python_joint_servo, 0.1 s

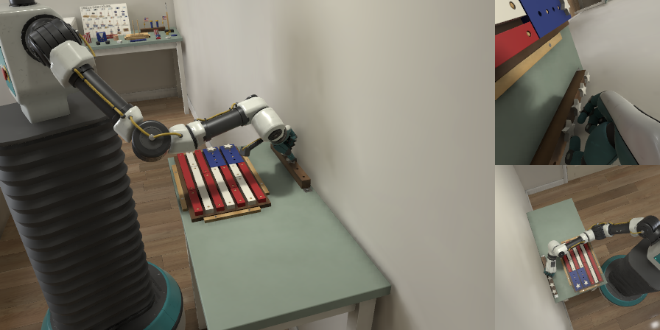R joints 22 38 76 67 -60 -92, 566 -454 48, 54 -24 -81, 42 91 0, 11, tips 17 28 106, 18 66 108, 6 43 75, -10 40 66, -21 39 60. Torso joints 399. Base. Camera -209 -1294 663, 51 71 -49, 80 -60 -4
arm.servo_j([0.379, 0.669, 1.329, 1.172, -1.051, -1.614])
arm.gripper.move(0.011)
arm.move_thumb(0.017, 0.028, 0.106)
arm.move_index(0.018, 0.066, 0.108)
arm.move_middle(0.006, 0.043, 0.075)
arm.move_ring(-0.010, 0.040, 0.066)
arm.move_little(-0.021, 0.039, 0.060)
torso.move(0.399)
base.move(0.000, 0.000, 0.000)

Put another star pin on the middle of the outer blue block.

arm.servo_j([0.360, 0.652, 1.331, 1.143, -1.007, -1.591])
arm.move_index(0.018, 0.066, 0.107)
